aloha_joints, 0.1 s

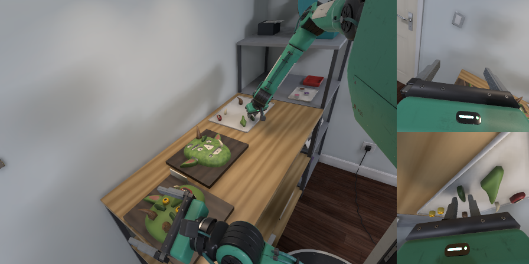R joints -8 83 -51 89 17 -40 127, 310 -743 35, 22 -52 -82, 92 39 0, 26. L joints -5 9 -22 117 -13 -25 -147, 576 92 285, 95 -30 -7, -27 -93 23, 110. Torso joints 854. Base. Camera 374 339 688, 20 -80 -57, -98 -16 -13
[-0.088, 0.163, -0.390, 2.051, -0.233, -0.428, -2.573, 1.00, -0.138, 1.442, -0.894, 1.558, 0.297, -0.693, 2.219, 0.24, 0.854, 0.000, 0.000, 0.000]

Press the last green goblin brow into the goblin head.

[-0.088, 0.163, -0.390, 2.051, -0.233, -0.428, -2.573, 1.00, -0.137, 1.440, -0.893, 1.556, 0.296, -0.692, 2.219, 0.24, 0.854, 0.000, 0.000, 0.000]
